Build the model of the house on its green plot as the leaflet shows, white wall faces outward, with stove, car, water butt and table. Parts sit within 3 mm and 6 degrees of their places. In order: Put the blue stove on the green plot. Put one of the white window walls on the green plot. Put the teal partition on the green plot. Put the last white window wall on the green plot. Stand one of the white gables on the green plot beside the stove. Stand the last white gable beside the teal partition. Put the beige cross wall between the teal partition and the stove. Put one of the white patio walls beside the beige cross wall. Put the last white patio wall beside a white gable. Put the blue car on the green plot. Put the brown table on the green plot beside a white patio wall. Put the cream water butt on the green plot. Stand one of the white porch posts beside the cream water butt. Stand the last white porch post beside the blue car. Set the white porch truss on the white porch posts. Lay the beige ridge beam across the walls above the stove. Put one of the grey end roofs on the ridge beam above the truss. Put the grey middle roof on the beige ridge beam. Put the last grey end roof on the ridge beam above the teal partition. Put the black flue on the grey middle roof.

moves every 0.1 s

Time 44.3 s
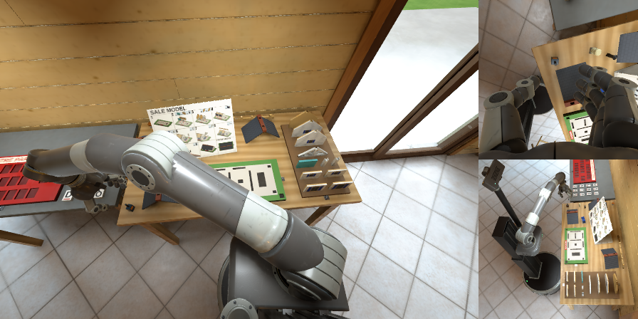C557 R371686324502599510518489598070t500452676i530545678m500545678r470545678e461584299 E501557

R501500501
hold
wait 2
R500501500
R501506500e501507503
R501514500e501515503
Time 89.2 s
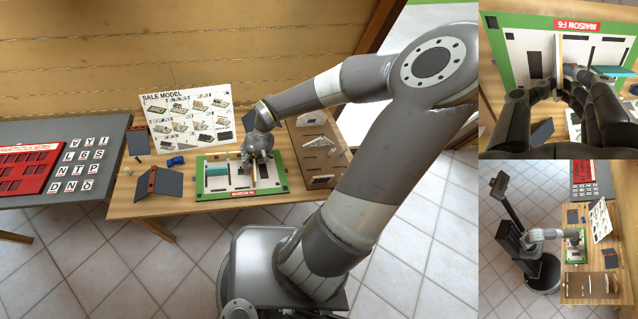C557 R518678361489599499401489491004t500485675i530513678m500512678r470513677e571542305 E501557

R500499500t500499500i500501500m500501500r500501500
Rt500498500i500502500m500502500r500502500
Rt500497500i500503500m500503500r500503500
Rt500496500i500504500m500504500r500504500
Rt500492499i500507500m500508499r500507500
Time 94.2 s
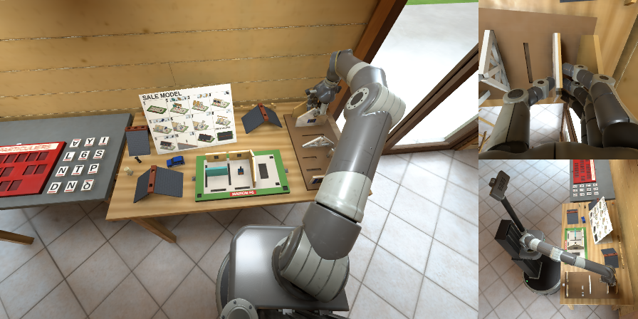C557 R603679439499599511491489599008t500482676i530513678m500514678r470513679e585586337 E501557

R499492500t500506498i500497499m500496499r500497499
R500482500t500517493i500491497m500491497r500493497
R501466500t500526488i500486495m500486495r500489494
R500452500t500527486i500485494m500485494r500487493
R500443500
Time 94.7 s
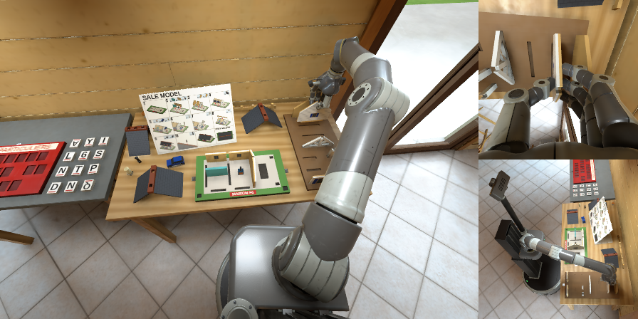C557 R603664439499599511491489599004t500485676i530512678m500512678r470512678e582580336 E501557

R497442498499501500500
R483451490499505500500
R466463481499510500500e489460479
R455474473498514500500
R451484470498516501500
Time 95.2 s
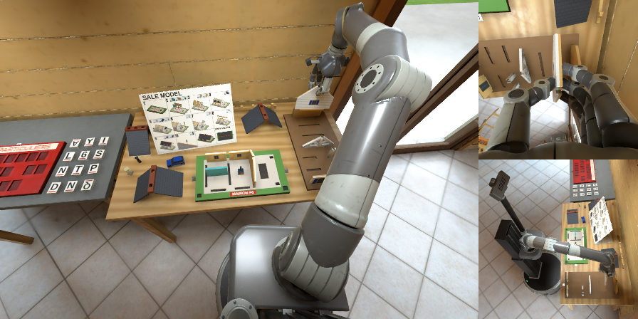C557 R590640431501599510505490599004t500485675i530512678m500512678r470512677e576562327 E501557

R448491470499516501500
R447494469499516501500
R447495468498517501500
R448496469498517500500
R448497470499517500500
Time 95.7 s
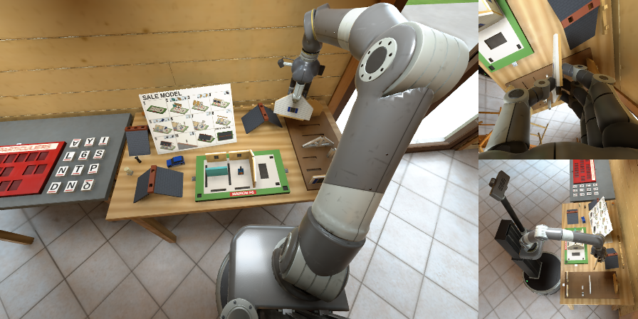C557 R561637414503600508537491592004t500485675i530512678m500512678r470512677e562544313 E501557

R447498469499517501500
R447499469499516501500e480485482
R448499469499516500500e481487483
R448499469499517500500
R447499469499517500500
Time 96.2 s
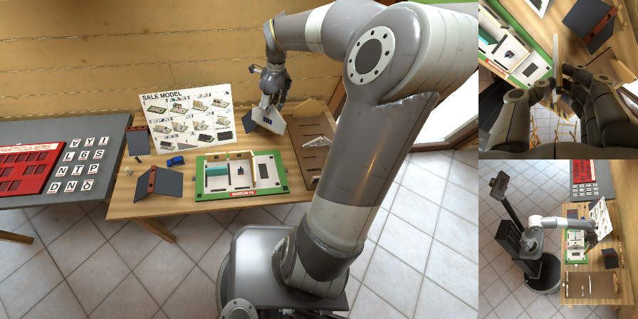C557 R534637398505600507562492578004t500485675i530512678m500512678r470512677e549535301 E501557

R447500469499517500500
R448500469499517500500
R448501469499516500500
R447502469500516500500
R448502470500517500500
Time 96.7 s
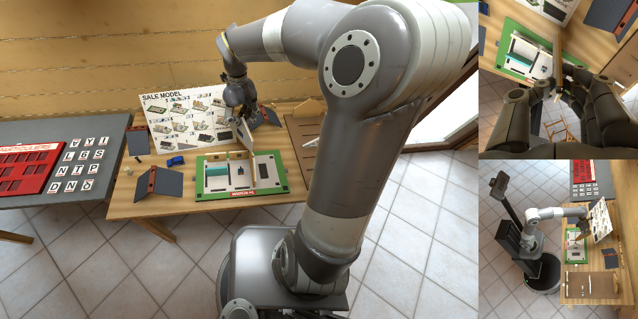C557 R501637379508600504586491551004t500485675i530512678m500512678r470512677e539532295 E501557

R448502469500517500500
R448504469500516499500
R448506469500516499500
R449510470500517500500e483506508
R452516472500516500500t500524488m500484493r500487495e482508512
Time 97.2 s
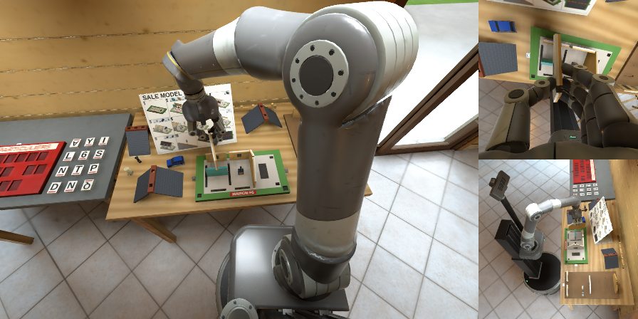C557 R472640362510599502597489520004t500485675i530512678m500512678r470512677e529533296 E501557

R466532480500511500500e482510516
R481547489500505500500e485513520
R493553496500502501500e488515522
R500551500e490515522
R501540500e493512517
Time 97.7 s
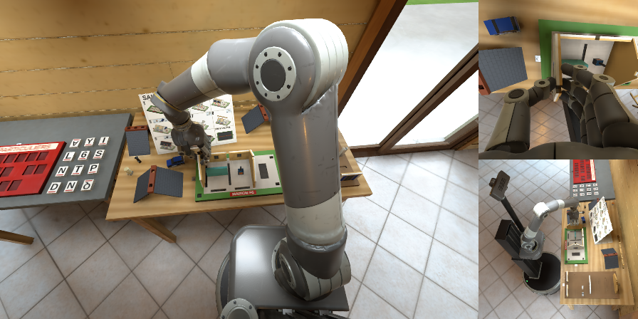C557 R462665356511599500599489509004t500485675i530512678m500512678r470512678e520541307 E501557

R501526500e495508511
R502514500e498504506
R502507500
hold
hold
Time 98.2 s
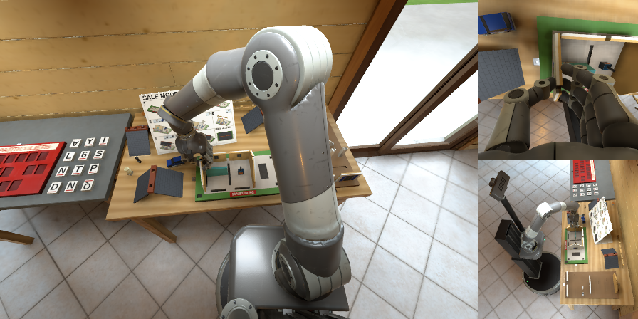C557 R462673356511599500599489509004t500485675i530512678m500512678r470512678e518543311 E501557

hold
R501501501i500485493r500486494
R502502501501501500500
hold
R501502501
R501504501
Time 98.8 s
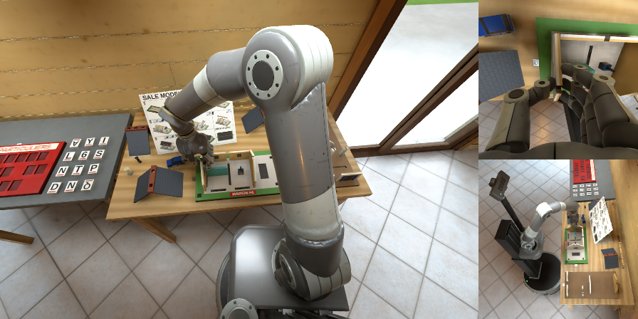C557 R462674356510599502599490508004t500485675i530512677m500512678r470513678e518543311 E501557

R501507501
R500510500
R500512500
Rt500525487i500486495m500485494
hold
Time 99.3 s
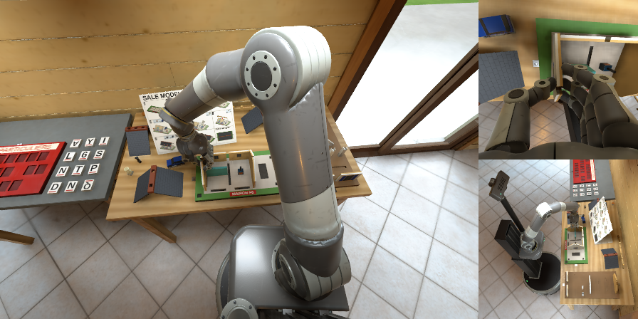C557 R462674357510599502599490508003t500486674i530512677m500512678r470513678e518544311 E501557

hold
R500505500
R500500500500500500500
R500497500
R500495500
